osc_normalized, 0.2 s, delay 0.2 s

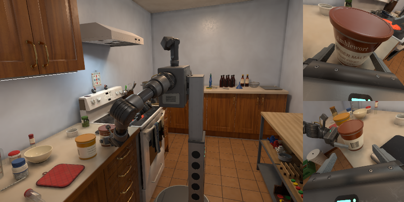R 404 167 1031, 46 80 -38, 87 -50 1, 110. L 461 325 961, 66 -66 -37, -71 -71 0, 110. Base. Camera -213 1351 1495, 31 -92 -22, -95 -31 -4

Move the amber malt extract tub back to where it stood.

[0.000, 0.000, 0.000, 0.000, 0.000, 0.000, -1.00, 0.037, -0.041, -0.043, 0.000, 0.000, 0.000, -0.99, -0.001, 0.000, 0.002]
